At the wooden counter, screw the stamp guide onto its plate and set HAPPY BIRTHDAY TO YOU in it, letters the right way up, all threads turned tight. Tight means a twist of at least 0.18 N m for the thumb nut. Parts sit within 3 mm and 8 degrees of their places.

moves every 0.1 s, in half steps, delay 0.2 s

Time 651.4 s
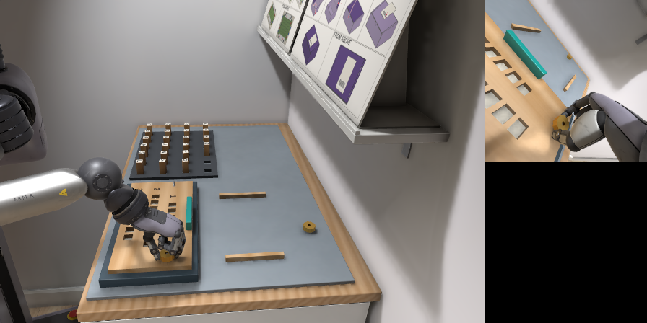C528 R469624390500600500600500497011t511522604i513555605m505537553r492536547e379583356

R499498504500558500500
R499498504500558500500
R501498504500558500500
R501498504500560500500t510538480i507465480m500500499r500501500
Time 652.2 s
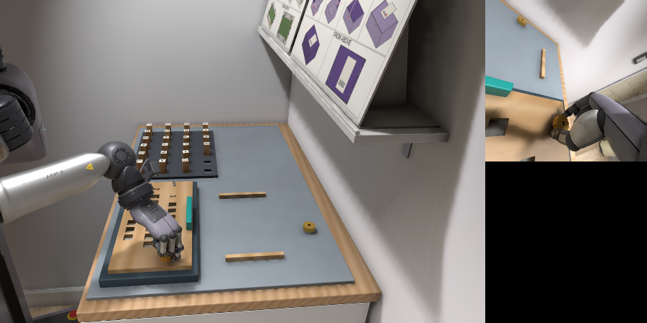C528 R469624390500600500574500433011t515522604i513555605m505537552r492537546e393581357

R501498506500558500500
R503498507500558500500
R503498507500548502500
R503498507500530502500t505538480
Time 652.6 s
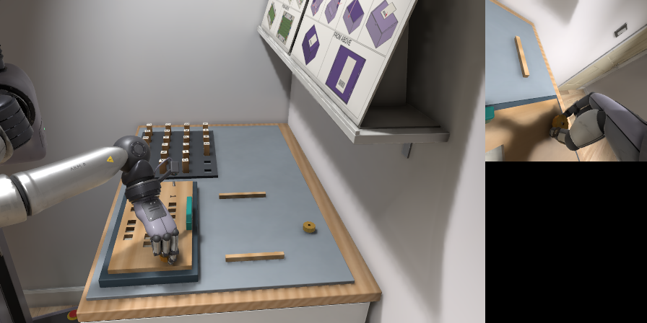C528 R469624390501600500551500414011t515522604i513555605m505537552r492537546e402579359

hold
hold
hold
R502498502500500500500
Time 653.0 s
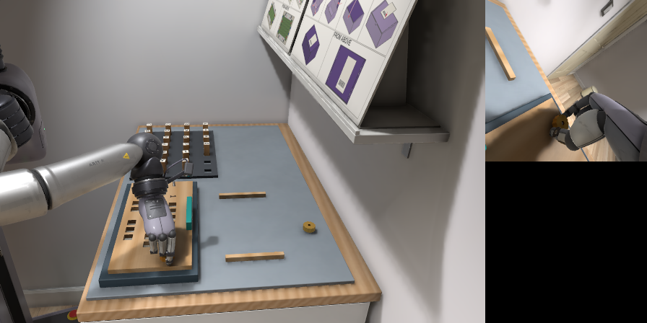C528 R469624390500600500535500406011t515523604i513555605m505537552r492537546e406579360

hold
Rt505538481
R501500504
R500500502500500500500
hold
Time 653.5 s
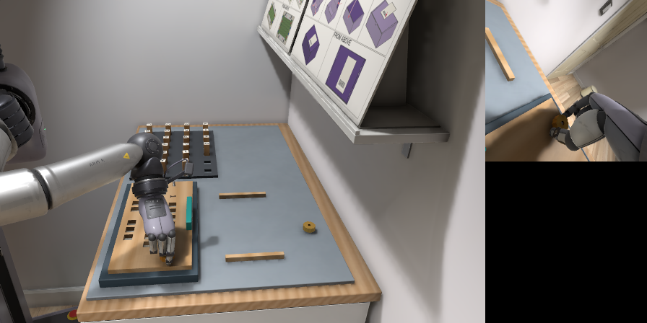C528 R469624390501600500535499406011t515522604i513555605m505537552r492537546e405579360

hold
R502498502
Rt503537482i507466481
R501498504500498502500t501519494i503482494
R503498507500494502500t501500500i500501500
R501498506500490502500t501499500i500502500
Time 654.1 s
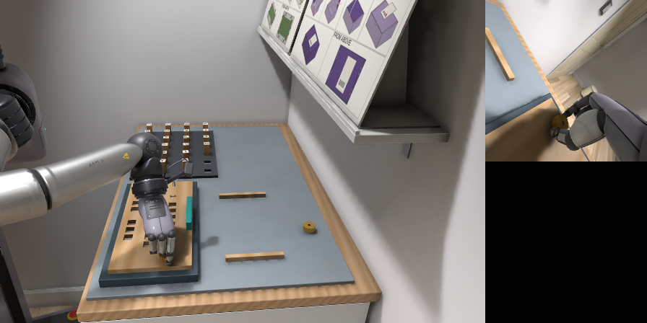C528 R469624390501600500535499406012t515522604i513555605m505537552r492537546e405579360

R501498506500488500500t501497500i500502500
R499498504500490500500t500496500i500502500
Rt499491500i500507500m500499503r500499502
Rt499493500i501509500m500499505r500499504
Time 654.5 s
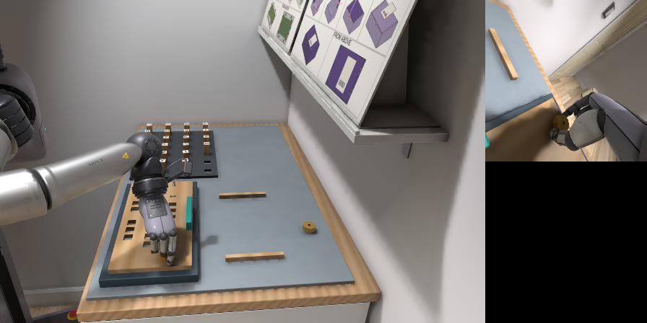C528 R469624390500600500541500409017t515519604i512560605m505537552r492537546e404579360

Rt499496500i501505500m500500505r500499504
Rt499499500m500500505r500499505
Rt499500500i500499500m500500505r500499504
R500498500500492500500t499502500m500500504r500499504
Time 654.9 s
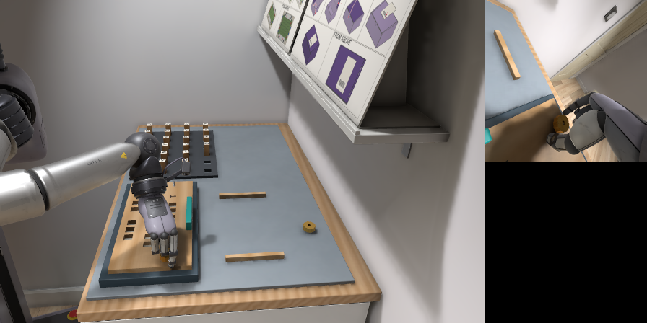C528 R469624390500600500542500409026t514513604i513567605m505537558r492535551e404579359

R498498500500460500500t499501500i500499500m500500503
R498498498500424500500i500499500
R496498497500398500500
R498498500500390500500
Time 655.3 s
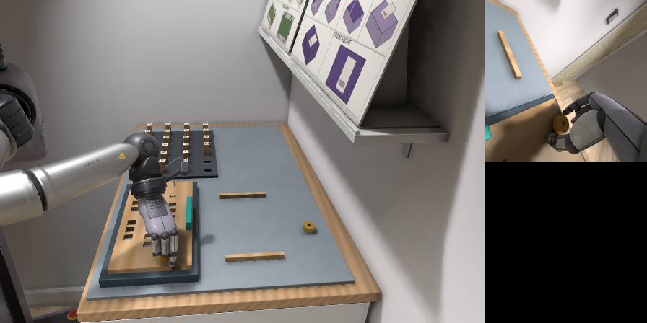C528 R469624390500600500552500415025t513514604i513566605m505536562r492534555e399580358

R500498502500388500500
R500498502500388498500
R500498502500388498500
R500498500500388498500
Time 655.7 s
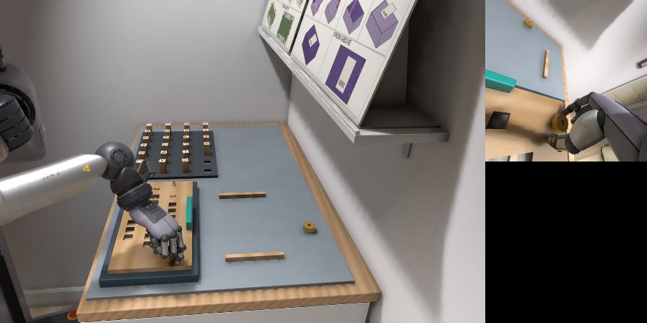C528 R469624390499600500596501471024t513514604i513565605m505536563r492534555e382584356

R502498500500386498500
R502500500500386498500
R502500502500386498500
R501498504500396498500
